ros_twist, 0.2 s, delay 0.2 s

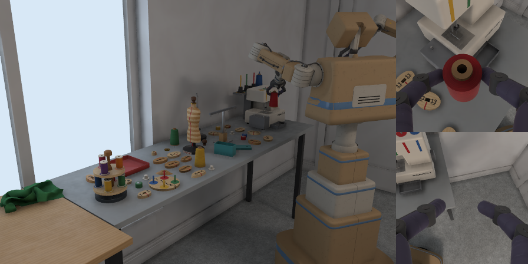R 484 -325 480, 68 18 -71, 25 -97 0, 37, tips 0 -27 146, 0 26 146. L 541 116 260, 67 -22 -71, -31 -95 0, 38, tips 0 28 145, 0 -27 146. Base. Camera -1469 1313 721, 90 -31 -30, -32 -95 0

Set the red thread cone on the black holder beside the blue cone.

right_twist: {linear: {x: 0.000, y: 0.000, z: 0.000}, angular: {x: 0.00, y: 0.00, z: 0.00}}
right_gripper: {position: 0.037}
right_thumb: {thumb_x: 0.000, thumb_y: 0.000, thumb_z: 0.000}
right_index: {index_x: 0.000, index_y: 0.000, index_z: 0.000}
left_twist: {linear: {x: 0.092, y: 0.013, z: 0.201}, angular: {x: -0.01, y: -0.02, z: -0.07}}
left_gripper: {position: 0.024}
left_thumb: {thumb_x: 0.000, thumb_y: 0.000, thumb_z: 0.000}
left_index: {index_x: 0.000, index_y: 0.000, index_z: 0.000}
cmd_vel: {linear: {x: 0.000, y: 0.000}, angular: {z: 0.00}}
